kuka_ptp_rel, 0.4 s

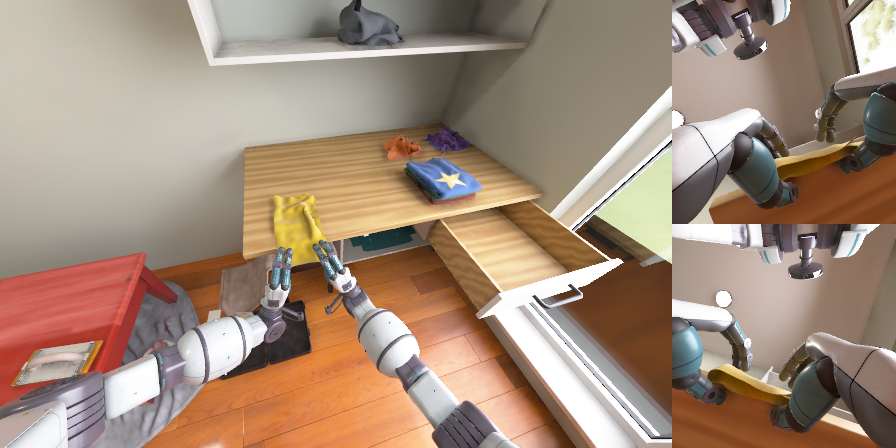R joints 43 9 -35 67 3 83 2, 664 54 782, 68 57 47, -48 -14 87, 42, tips 21 24 153, 29 88 155, 6 84 155. L joints 54 38 -73 81 52 97 -45, 642 153 782, 88 -14 46, 48 14 -87, 44, tips 22 -23 154, 30 -86 154, 6 -87 155. Torso joints 399. Base. Head 0 46. Camera 229 0 1351, 69 0 -72, 0 -100 0

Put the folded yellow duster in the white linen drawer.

R: PTP_REL {A1 -0.34, A2 0.10, A3 -0.02, A4 0.16, A5 -0.06, A6 0.19, A7 -0.10}
R: GRIP(25.4)
R: SET_thumb({thumb_x 0.1, thumb_y 6.2, thumb_z 0.0})
R: SET_index({index_x -0.1, index_y -7.8, index_z 0.0})
R: SET_middle({middle_x 0.0, middle_y -7.7, middle_z 0.1})
L: PTP_REL {A1 -0.35, A2 -0.03, A3 0.01, A4 0.01, A5 -0.26, A6 0.22, A7 -0.13}
L: GRIP(28.3)
L: SET_thumb({thumb_x 0.1, thumb_y -7.0, thumb_z 0.0})
L: SET_index({index_x 0.0, index_y 5.1, index_z 0.0})
L: SET_middle({middle_x 0.0, middle_y 6.5, middle_z 0.0})
